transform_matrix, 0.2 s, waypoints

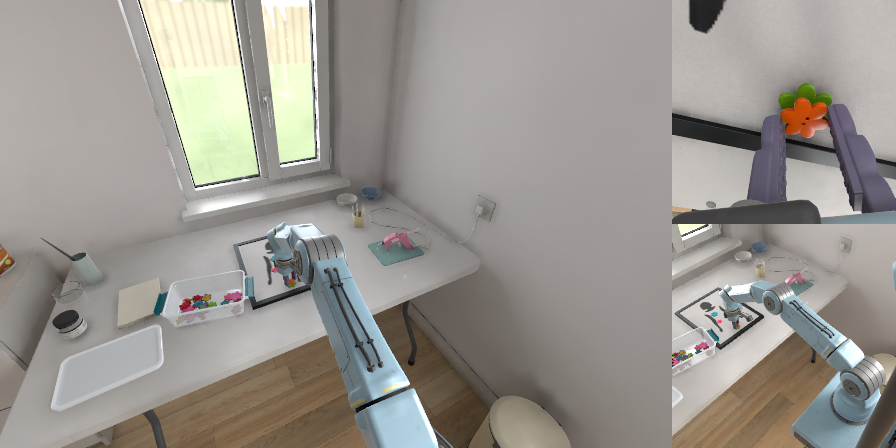R 751 -38 774, 0 1 -100, 48 -88 -1, 27. Base. Camera 19 144 1504, 74 -38 -55, -46 -89 0
matrix: 0.876 0.483 0.000 0.751 0.483 -0.876 0.006 -0.038 0.003 -0.005 -1.000 0.774; gripper: 0.027
base: 0.000 0.000 0.000

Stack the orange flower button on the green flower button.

matrix: 0.876 0.483 0.001 0.751 0.483 -0.876 0.006 -0.038 0.004 -0.005 -1.000 0.773; gripper: 0.017
